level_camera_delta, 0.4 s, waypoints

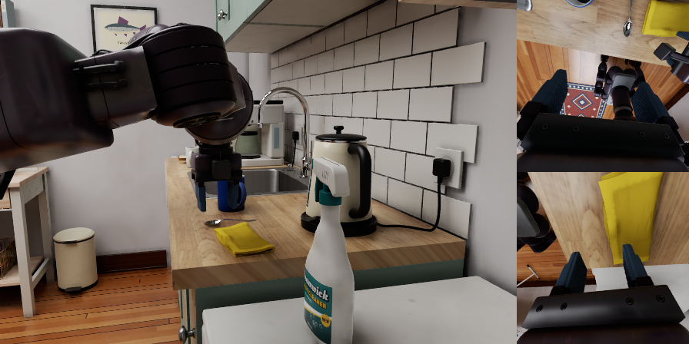R -86 198 795, 0 100 -1, 94 0 34, 54. L -166 14 992, 0 100 0, 24 0 -97, 94. Camera 1200, 0 17 99, 100 0 0

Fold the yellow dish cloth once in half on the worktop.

R497464500500500500500 L500500500
